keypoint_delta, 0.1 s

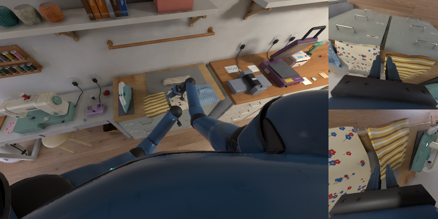R 48 775 548, -62 79 3, -77 -59 -26, 18. L 71 776 392, 1 90 43, -98 10 -17, 18. Base. Camera 1715, 0 88 48, 100 0 0

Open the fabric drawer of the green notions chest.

R501499498499499501499499501 L500500498501499502501499502 B446501500
